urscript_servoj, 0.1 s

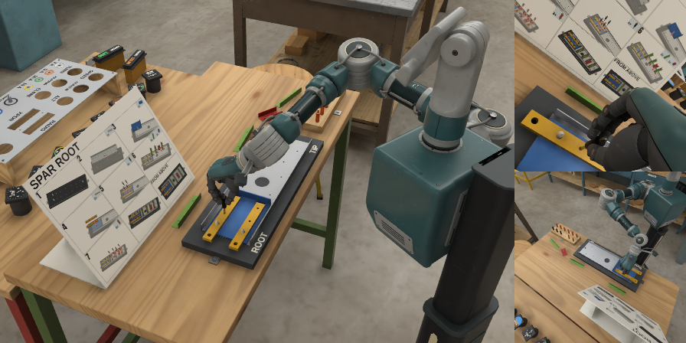R joints 98 -5 -102 100 54 -69 86, 432 262 84, 4 2 -100, 86 51 5, 4, tips 14 34 125, 24 52 124, 6 56 126, -10 41 61, -21 40 55. Torso joints 691. Base. Camera -437 768 1013, 63 -44 -64, -58 -82 0
servoj([1.7026, -0.0943, -1.7853, 1.7463, 0.9459, -1.2050, 1.5011])
rq_move(243)
set_thumb([0.014, 0.034, 0.125])
set_index([0.024, 0.052, 0.124])
set_middle([0.006, 0.056, 0.126])
set_ring([-0.010, 0.041, 0.061])
set_little([-0.021, 0.040, 0.055])
set_torso([0.691])
set_base([0.000, 0.000, 0.0000])

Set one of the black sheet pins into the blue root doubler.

servoj([1.6833, -0.0901, -1.7683, 1.7480, 0.9341, -1.2236, 1.4892])
rq_move(255)
set_thumb([0.013, 0.039, 0.123])
set_index([0.023, 0.052, 0.124])
set_middle([0.006, 0.052, 0.124])
set_torso([0.689])
set_base([0.000, 0.000, -0.0003])
